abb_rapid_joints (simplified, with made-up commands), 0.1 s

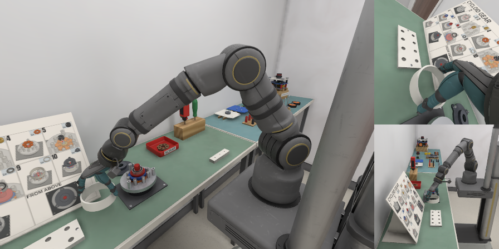R joints -59 28 -10 98 1 17 7, 395 412 73, 0 0 -100, 72 70 0, 81, tips 13 -13 102, 17 92 103, 3 89 106. Torso joints 482. Base. Camera -71 489 453, 67 -63 -39, -68 -73 -1
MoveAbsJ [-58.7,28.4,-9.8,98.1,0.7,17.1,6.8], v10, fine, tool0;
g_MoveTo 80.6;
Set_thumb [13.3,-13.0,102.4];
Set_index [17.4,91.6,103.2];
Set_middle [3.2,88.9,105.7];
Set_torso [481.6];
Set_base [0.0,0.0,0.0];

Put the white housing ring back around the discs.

MoveAbsJ [-54.7,18.6,-8.7,103.2,1.1,21.4,3.0], v400, fine, tool0;
g_MoveTo 74.8;
Set_thumb [13.7,-1.5,105.2];
Set_index [16.8,83.8,105.1];
Set_middle [3.7,84.3,105.7];
Set_base [0.1,0.1,0.0];
